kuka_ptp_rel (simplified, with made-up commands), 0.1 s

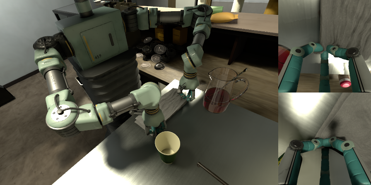R joints 75 15 -91 95 -137 104 129, 469 -13 933, 0 0 -100, -16 99 0, 2, tips 0 -10 142, 5 -1 141, -10 8 145. L joints 87 50 -108 113 -126 86 -99, 436 254 935, 0 0 -100, -76 -65 0, 3, tips 0 12 144, 13 -4 144, -3 -2 146. Torso joints 464. Camera 769 -218 1519, -65 35 -68, 59 79 -15

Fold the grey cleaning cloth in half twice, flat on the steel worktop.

R: PTP_REL {A1 0.00, A2 0.01, A3 0.00, A4 0.05, A5 -0.02, A6 0.02, A7 0.03}
R: GRIP(37.3)
R: SET_thumb({thumb_x 0.0, thumb_y -5.7, thumb_z 0.1})
R: SET_index({index_x 7.3, index_y 3.8, index_z 0.7})
R: SET_middle({middle_x -7.0, middle_y 5.0, middle_z 0.9})
L: PTP_REL {A1 0.02, A2 0.02, A3 -0.01, A4 0.05, A5 -0.02, A6 0.00, A7 0.04}
L: GRIP(37.1)
L: SET_thumb({thumb_x 0.0, thumb_y 6.6, thumb_z 0.9})
L: SET_index({index_x 7.2, index_y -4.3, index_z 0.9})
L: SET_middle({middle_x -8.2, middle_y -5.3, middle_z 0.9})
